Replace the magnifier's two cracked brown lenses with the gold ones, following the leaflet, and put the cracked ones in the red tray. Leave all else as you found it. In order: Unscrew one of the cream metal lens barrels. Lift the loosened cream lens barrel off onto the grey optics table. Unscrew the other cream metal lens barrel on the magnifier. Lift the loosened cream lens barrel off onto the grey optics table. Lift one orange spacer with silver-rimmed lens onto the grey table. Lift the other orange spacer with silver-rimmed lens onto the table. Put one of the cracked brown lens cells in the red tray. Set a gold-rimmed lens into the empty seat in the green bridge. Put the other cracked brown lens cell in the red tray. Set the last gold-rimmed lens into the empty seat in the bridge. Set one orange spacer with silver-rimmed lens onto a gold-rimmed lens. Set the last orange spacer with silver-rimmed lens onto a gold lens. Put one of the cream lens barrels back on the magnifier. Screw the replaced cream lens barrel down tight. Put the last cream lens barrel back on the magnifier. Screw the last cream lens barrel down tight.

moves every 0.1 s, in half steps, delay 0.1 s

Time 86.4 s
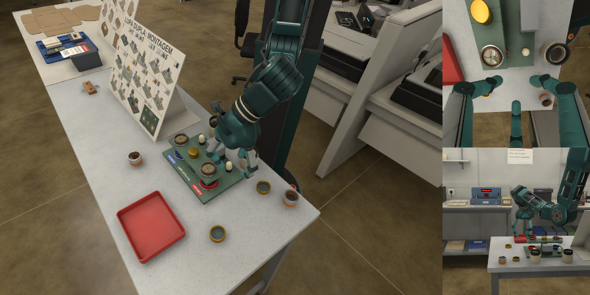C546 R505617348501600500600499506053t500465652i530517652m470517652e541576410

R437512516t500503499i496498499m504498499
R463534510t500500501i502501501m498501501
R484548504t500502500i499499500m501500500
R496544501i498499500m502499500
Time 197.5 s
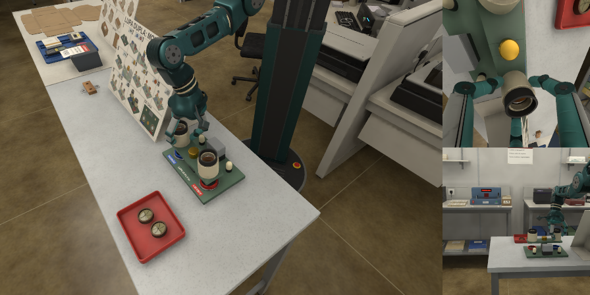C546 R472623378474596506406474521050t500467651i529517651m471517652e515545423

R497500497498616501500
R497500497500614500500
R497500499500614500500t500511497i484491494m516490494
R496500500498616501500t500509498i487492496m514492495
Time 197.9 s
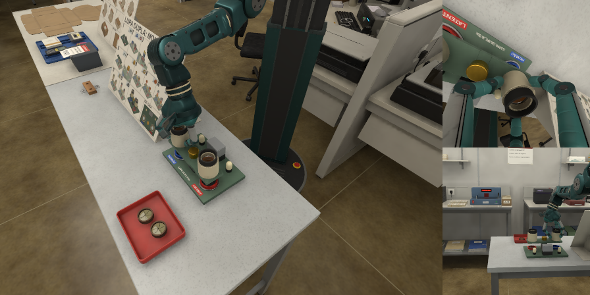C546 R472623378489597524455474585050t500467651i529517652m471517652e516547424

R496500501499608503500t500506499i490495497m510494497
R498500501501566502500t500502499i497498499m503498499
R500500500501524502500t500500499i501500500m499500500
Rt500499500
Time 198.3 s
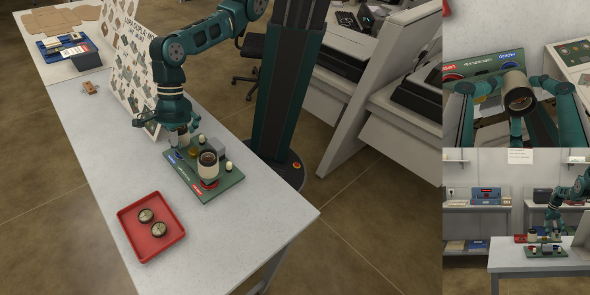C546 R471623378501597526504474597053t500465651i530517652m470517652e517549425

Rt500499500i501501500m499501500
hold
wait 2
R503500501500452500500t500497500i502501500m498501500
R505500502502404499500
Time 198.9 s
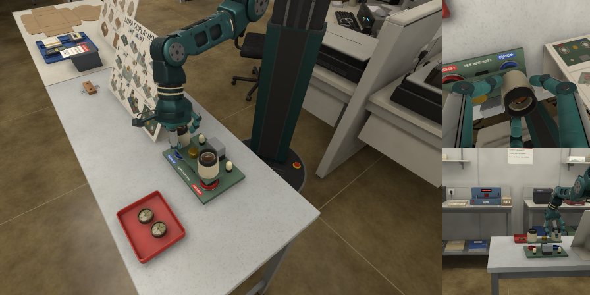C546 R472623378499597526499474597055t500464651i531518652m469518652e518549426

R505500502500386500500i502501500m497501500
R503500501499384498500i502501500m497501500
R503500503499384498500t500499501i502501500
R501498504500384500500t500498501
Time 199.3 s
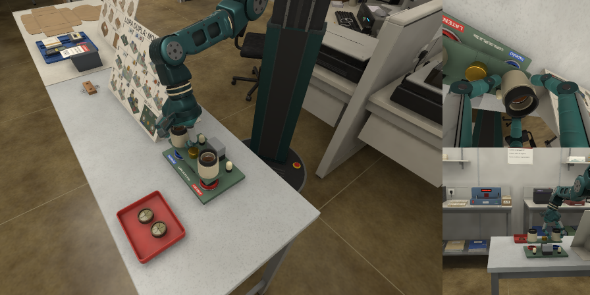C546 R472623378480597517427474563061t500461651i534519652m466520652e516547424

R501500504500384500500
R501500504502386499500
R500500504502386499500
R499498503500386500500
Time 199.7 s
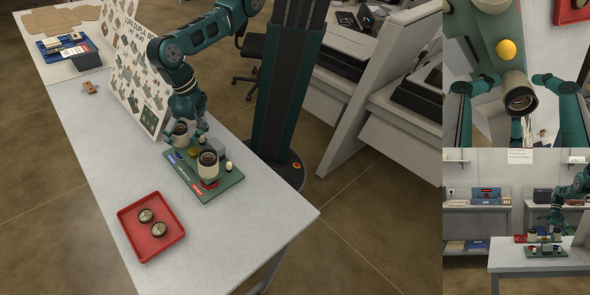C546 R472623379474597496405474485064t500460652i535520652m465520652e515545423

R499498503500386500500
R499500503500384500500
R498500501502384499500
R498500501501384502500
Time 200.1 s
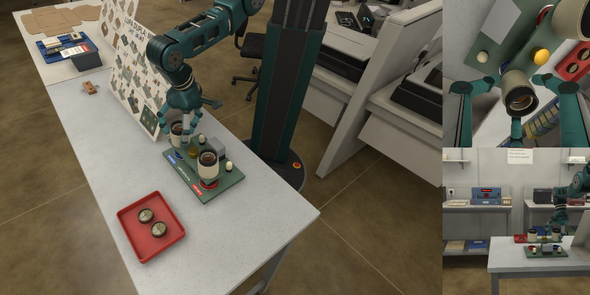C546 R472623379487596477450474418064t500460652i535520652m465520652e515544422

R497500499501384502500
R497500499501386502500t500502500i499499500m502499500
R497498497500386500500t500504499i495497499m505497499
R497500499500392500500t500502500i499499500m501499500
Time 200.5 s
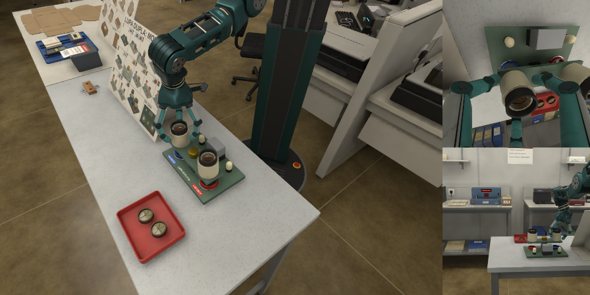C546 R471623379508596475530474408062t500461652i534520652m466520652e517546423

R498500501501434502500t500504500i497498500m504498500
R500500500501476502500t500504501i497498501
Rt500504500m503498500
Ri498499500
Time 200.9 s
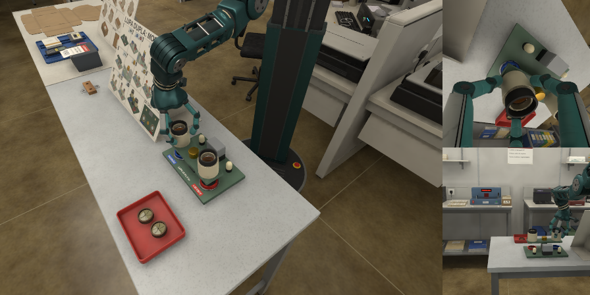C546 R471623379517597481565474428054t500465653i531518652m469518652e517547423

Rt500508497i491495497m510494497
Rt500513495i484491493m517490493
Rt500515495i482490493m519489493
R500500500500508500500m518490493
R503500501500548500500
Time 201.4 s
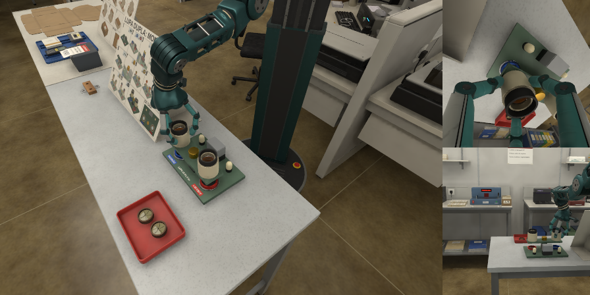C546 R471623379517597480563474427050t500467652i529517652m471517652e517547423

R505500502500592500500
R505500502499612498500
R506500500499614498500
R506500500500614500500
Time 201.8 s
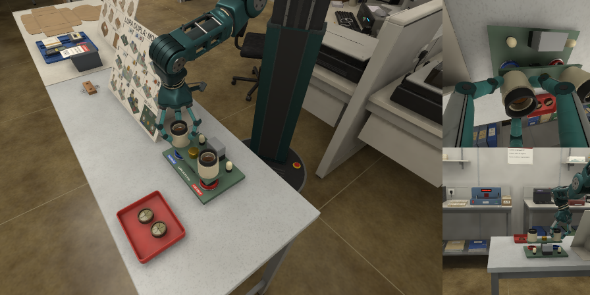C546 R472623379498597474495474404050t500467652i529517652m471517652e516545422

R506500498500614500500
R503500497499614498500
R503500497497614499500
R503500497498614501500
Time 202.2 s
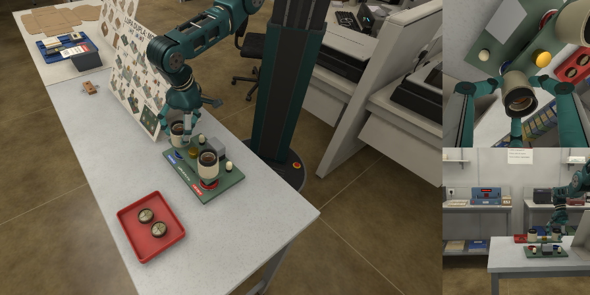C546 R472623379479597484424474441050t500467652i529517652m471517652e515544422

R500500496500614500500
R500500496499616498500
R499500496498616501500
R499500496498614501500
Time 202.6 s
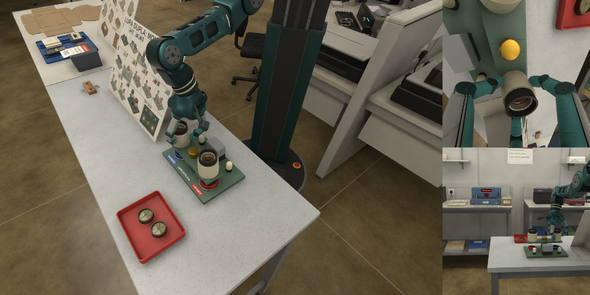C546 R472623378475597506405474520050t500467652i529517652m471517652e515545423

R497500497498614501500
R497500497500614500500
R497500497500612500500
R497500499499598503500
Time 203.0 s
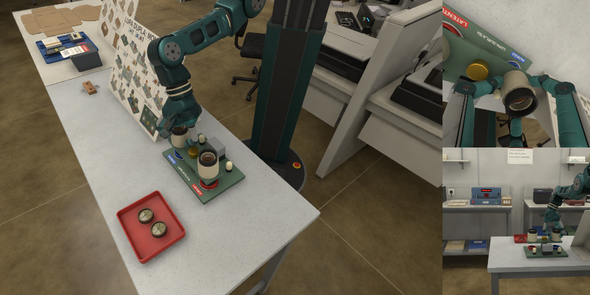C546 R472623378488597523452474584050t500467652i529517652m471517652e516547424

R497500499499582503500
R498500501501566502500
R499500503500550500500t500510496i484490493m517490493
R499500503500528500500
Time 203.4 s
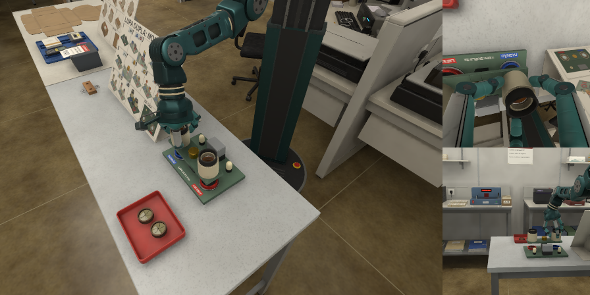C546 R472623378500597525498475597050t500468651i529517652m471517652e517549425

R501500502503512501500t500510497i485491494m516491494
R501500502i484491494m517490493
Rt500511497i483490494m518490493
Rt500509498i487492496m514492495
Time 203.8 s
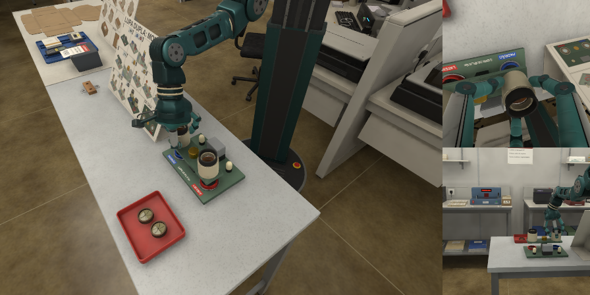C546 R472623378501597526503474597051t500467651i530517652m470517652e517549425

Rt500503499i495497499m505497499
Rt500499500i501500500m499500500
Rt500499500m499501500
Rt500498500i501501500m498501500
hold
R500498500t500499500i502501500m498501500
R500490500t500492500i507504500m493504500
R500478500t500483500i512507500m489507500
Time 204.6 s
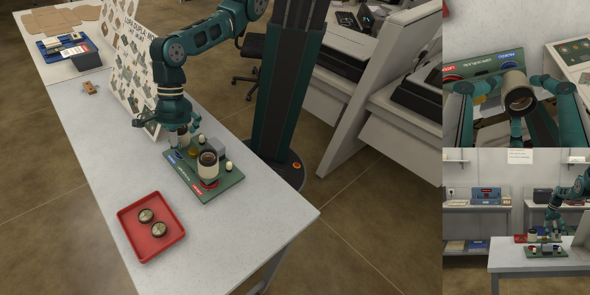C546 R472623378501596526503474596057t500464652i532518652m468519652e518549425

R500456500t500480500i515509500m485508500
R502436499t500487501
R504424500t500495501
R510422503
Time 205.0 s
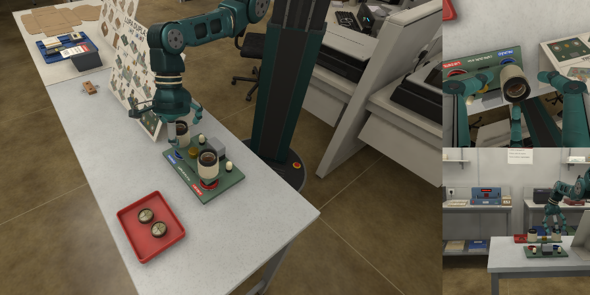C546 R472612378501597526503474597092t500444652i547527652m453527653e519551427

R529434508500496500500
R553450514500494500500
R578470519502492499500
R592482522502492499500
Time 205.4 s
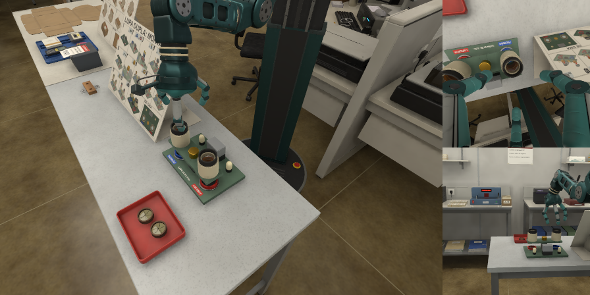C546 R480599380499597525501475597094t500444653i548528652m452528652e526558430

R590490521501492497500
R578492519501492497500
R557496514
R538498509502496499500
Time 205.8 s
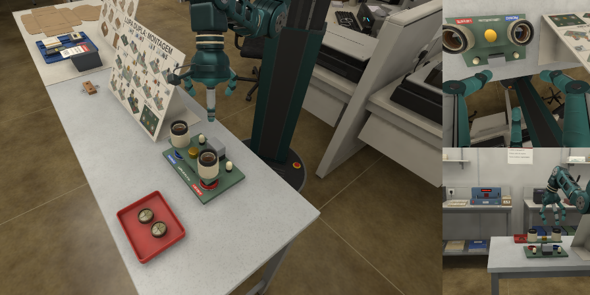C546 R498597385498597525495475597094t500444653i548528652m452528652e535565435

R519500504
R509500501
hold
hold
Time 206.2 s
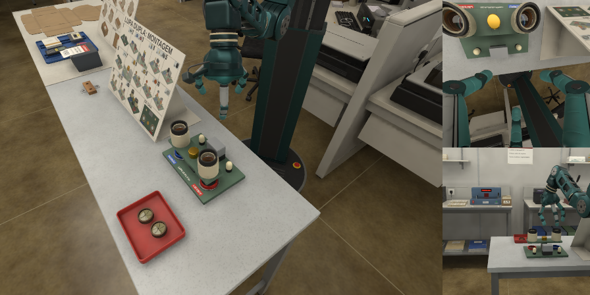C546 R502596386498597526493474596094t500444653i548528652m452528652e537566435

hold
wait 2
R497500499
hold
hold
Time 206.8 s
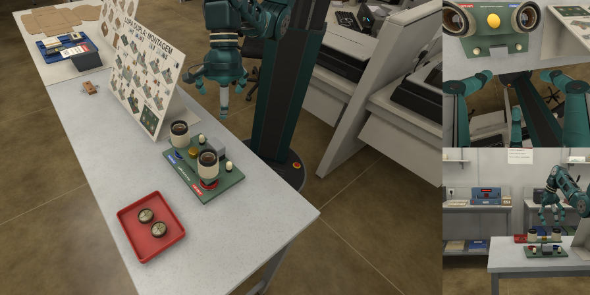C546 R501596385498597526493474596094t500444653i548528652m452528652e537565435

hold
hold
hold
hold
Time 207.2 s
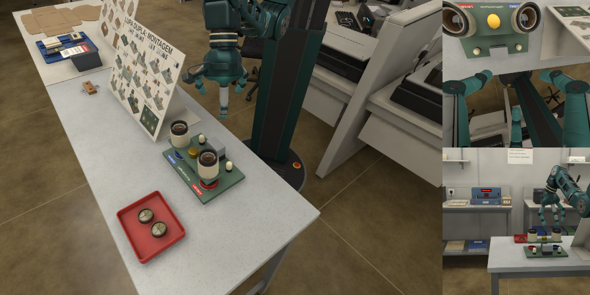C546 R501596385498597526493474596094t500444653i548528652m452528652e537565435

hold
hold
hold
hold
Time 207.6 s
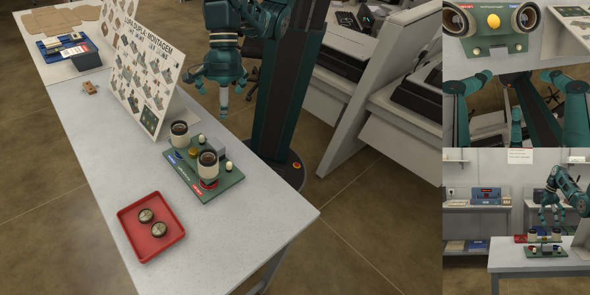C546 R501596385498597526493474596094t500444653i548528652m452528652e537565435

done
